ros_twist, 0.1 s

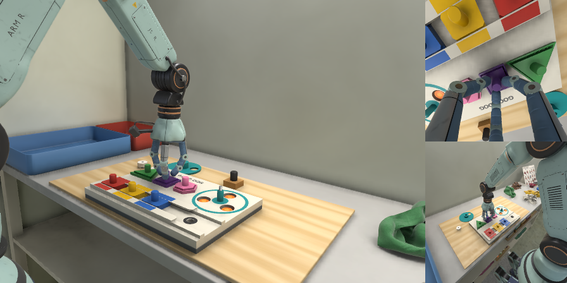R 403 15 850, -3 2 -100, 81 59 -1, 21, tips 0 -19 147, 16 11 147, -15 9 146. Base. Camera -139 -562 1130, 76 60 -24, 62 -78 3

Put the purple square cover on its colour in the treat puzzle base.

twist: {linear: {x: 0.000, y: 0.000, z: 0.000}, angular: {x: 0.00, y: 0.00, z: 0.00}}
gripper: {position: 0.028}
thumb: {thumb_x: 0.000, thumb_y: 0.000, thumb_z: 0.000}
index: {index_x: -0.009, index_y: -0.010, index_z: 0.001}
middle: {middle_x: 0.000, middle_y: 0.000, middle_z: 0.000}
cmd_vel: {linear: {x: 0.000, y: 0.000}, angular: {z: 0.00}}
